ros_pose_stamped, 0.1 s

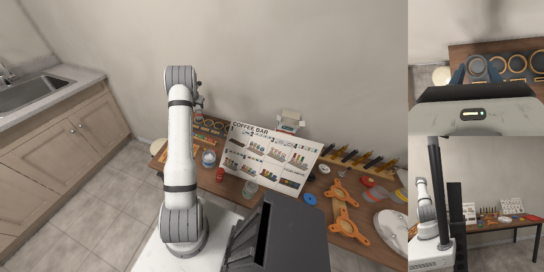R 343 -685 152, 1 -47 -88, -100 -1 0, 51. Base. Head -66 47. Camera -43 77 757, 28 -62 -73, -91 -41 0
pose: {position: {x: 0.3425, y: -0.6850, z: 0.1522}, orientation: {x: 0.690, y: -0.681, z: 0.175, w: 0.171}}
gripper: {position: 0.0508}
base: {forward: 0.0000, left: 0.0000, turn_left: 0.000}
head: {pan: -1.149, tilt: 0.820}

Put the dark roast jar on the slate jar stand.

pose: {position: {x: 0.3423, y: -0.6847, z: 0.1457}, orientation: {x: 0.692, y: -0.680, z: 0.176, w: 0.170}}
gripper: {position: 0.0413}
head: {pan: -1.148, tilt: 0.820}
